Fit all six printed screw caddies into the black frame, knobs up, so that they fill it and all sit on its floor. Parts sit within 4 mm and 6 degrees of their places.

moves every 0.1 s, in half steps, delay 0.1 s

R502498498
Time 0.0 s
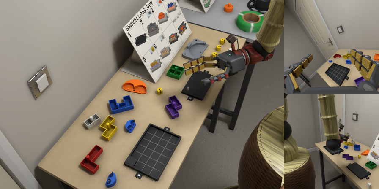C549 R536689433407509464470541586132e608582435

B496502500
B485506500
B471512500
B460517499
B452521499
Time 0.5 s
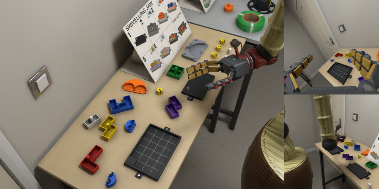C549 R539689425407509464470542586132e611581428

R500496496 B448522499
B450521500
B457518500
B467514499
B480509499
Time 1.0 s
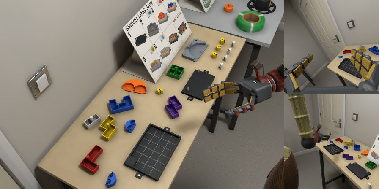C549 R549688398407509464471541586132e621582403

hold
hold
hold
hold
hold
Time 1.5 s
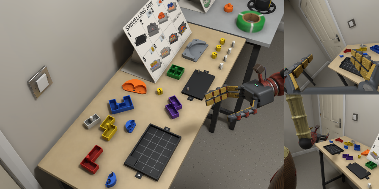C549 R550689396407509464471542586132e622582398

hold
hold
hold
R499498510502502500460
R496498524504506498460
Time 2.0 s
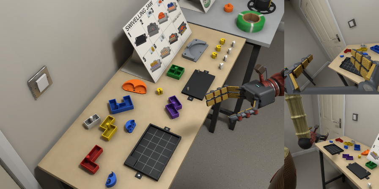C549 R550689396407509464471541586132e623581397

R493500549508512495460
R487502572511518491500
R483506592513522489460
R478508605515526486460
R477510613517528484460
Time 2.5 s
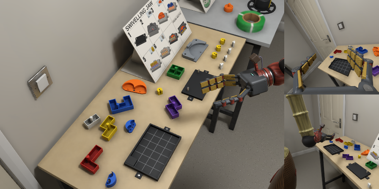C549 R546690414404518479487535593108e624580396

R479514611517528484460
R481516610515530484460
R481516610512530483461
R481516610512528481500
R479518609512528481500
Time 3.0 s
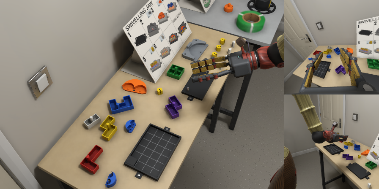C549 R540694445406533507515523596062e622579396

R479518609510530481500
R481516608508530479500
R481512610508528479500
R483512610508528479500
R482510604506528479500
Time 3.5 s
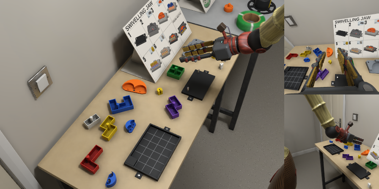C549 R534699476418547531541511591045e616581399

R483506594504526481500
R488502576505522485500
R492498559505518487500
R494498537503512490500
R496496521501508494500
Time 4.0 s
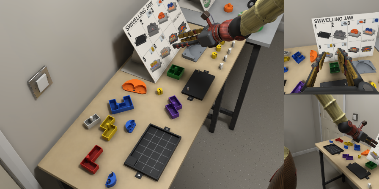C549 R530701498432556547558501582046e610584403

R499496508
hold
hold
R502498498
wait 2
R502496496
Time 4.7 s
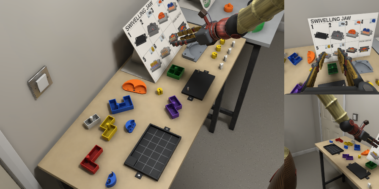C549 R530701500435558549560500580045e609585403

R504494496
R502494496
hold
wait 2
R502500498
R502510498e495518509
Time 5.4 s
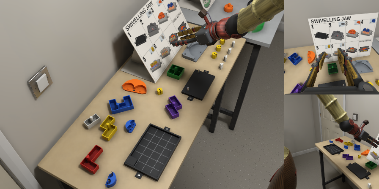C549 R530701500435558549560500580046e609584403

R502524498e495532509
R502540496e493544509
R502542498e493546511
R502536498e495542509
R502530498e495540507
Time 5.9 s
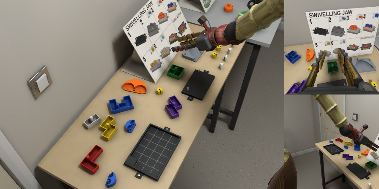C549 R530710499435558549560500580045e609592404

R502530498e494540505
R500530498e494540505
R500528498e494538505
R502528498e496538504
R502530498e496540504
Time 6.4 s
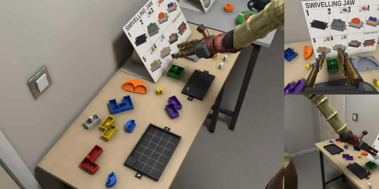C549 R530719500435558549560500580045e609601404

R502534498e495542507
R500532498e495540507
R500530498e495538507
R502526498e496536504
R502520498e498534502
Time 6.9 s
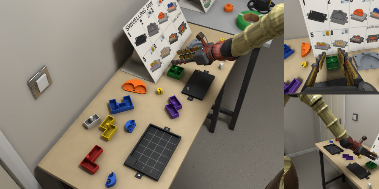C549 R530728500435558549560500580046e608611404

R502510498e498524500
hold
hold
hold
hold
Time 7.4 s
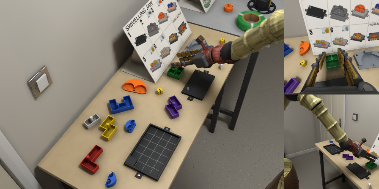C549 R530731500435557549560500580046e609615403

hold
hold
hold
R500502498500500500484
R500510498
R496520500500502502500
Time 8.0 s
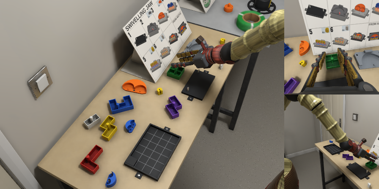C549 R530732500435558549560500580045e609615403

R494526503
R496526502
R500522500
R504516498
R502508498
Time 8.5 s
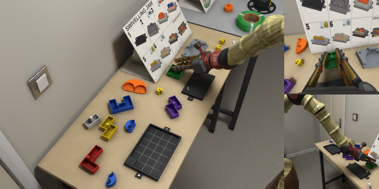C549 R529740500434557549561501580029e607620407

hold
hold
R502498498500500500470
hold
hold
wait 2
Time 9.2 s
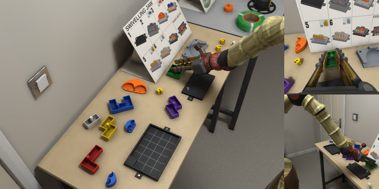C549 R529741500435557550561501580025e606621407

hold
hold
hold
hold
hold
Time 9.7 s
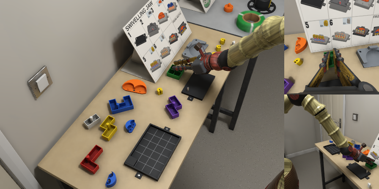C549 R529741500435557549561501580011e606621407

hold
hold
R500482498
R500468498
R500446496
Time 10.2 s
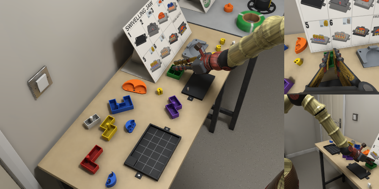C549 R529740500434557550561501580010e607620407

R499432490
R493426471
R484434445
R476448420
R468464403
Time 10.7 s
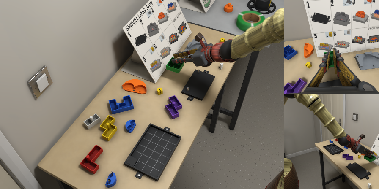C549 R527724494435557550561500579010e610610396

R465478391
R464486385498500498500
R467490391
R472492404
R478494424500500500500
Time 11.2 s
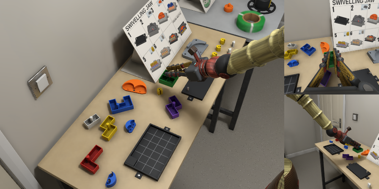C549 R518718465436558550561500579010e611603376

R482494442
R488496459
R493496471
R495496474
R495494470
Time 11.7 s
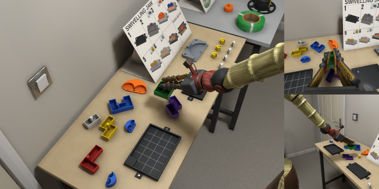C549 R513718450436558550561500579010e614605366

R495494468
R493496467
R493500467
R495502468
R497500474
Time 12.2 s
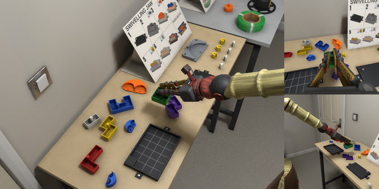C549 R511717442435558550561500579010e627625353

R496500476
R496500476
R493500471
R492498459500500500500
R486498441
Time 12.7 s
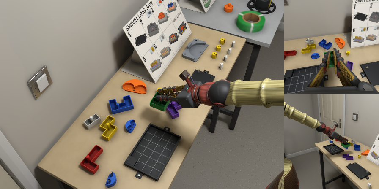C549 R509718435435558549561501579010e631631349

R480498418
R472500398
R468502387500500500500
R470506384
R470510386
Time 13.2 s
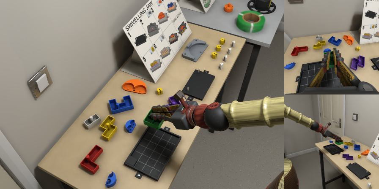C549 R502718412436558550562500579010e634630345

R473518392
R476534404500498502500
R482546423
R489554451
R497552472
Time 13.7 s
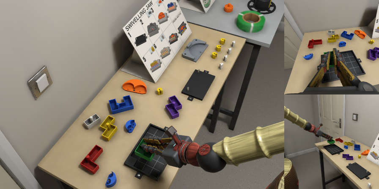C549 R495726385435557551562500579010e628631344

R503538490
R504520498
hold
R504500502
hold
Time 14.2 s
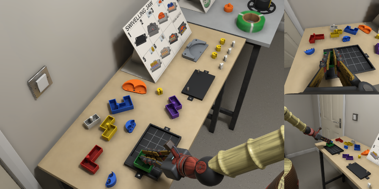C549 R494735381435557550561500579010e622632343

hold
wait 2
R504494500
R504494502
hold
hold
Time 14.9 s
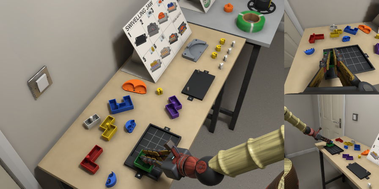C549 R494735382435557550561500579010e622632344

R502496500
hold
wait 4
R500500502e488498501
R500504504498502502500
R500504502
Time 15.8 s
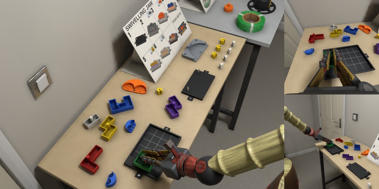C549 R494735382435557550561500579010e621632344

R504504500
R504500500
R504502500
R502504500
R502504500
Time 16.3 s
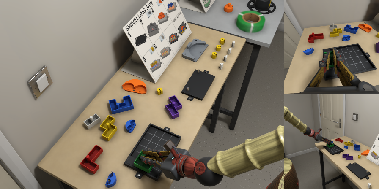C549 R494737382435557550562501579010e620632344

R502504500
R502502500
R502502500
R502502500
R502500500
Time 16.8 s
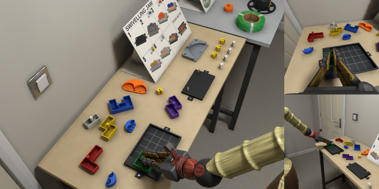C549 R493739382435557550562501579010e618632344

R502498500
hold
hold
R502498500500500500512
hold
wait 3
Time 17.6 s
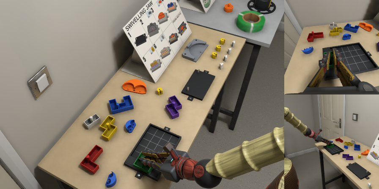C549 R493739382435557550562501579011e618633344

hold
hold
R504494500
hold
hold
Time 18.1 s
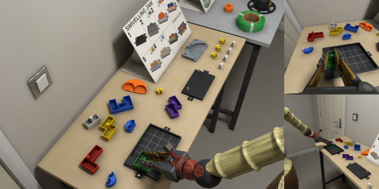C549 R493739382435557550562501579022e618633344

hold
R502484500
R500470502
R493452509
R480440520500502500523
R456446543500506500500
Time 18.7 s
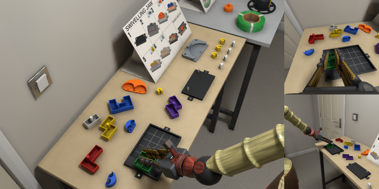C549 R493734383435557550562501579022e619629344

R434464563500508500500
R417482575502508500500
R412490581502508502500
R414494583502508502500
R414494583502508502500
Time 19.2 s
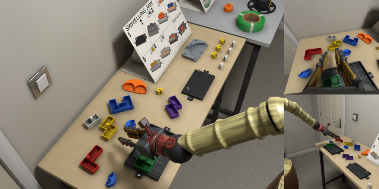C549 R473726400439557555567500574030e601627349

R414494581502508502500
R414494581502508502500
R417496577502506502500
R427498570502506502500
R443504554500506504500
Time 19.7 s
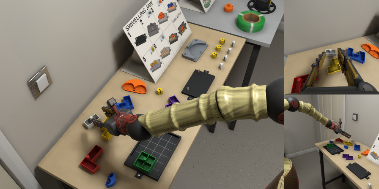C549 R449726422444557560572499569046e576634359

R458508540500504504500
R476512525
R491510511502500502500
R500504502
hold
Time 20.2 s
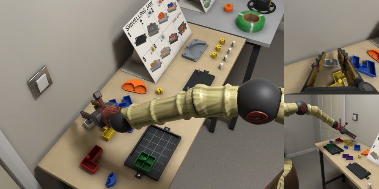C549 R438730432445557561575500567045e566642364

hold
hold
hold
hold
R502502500500500500484
R504508498
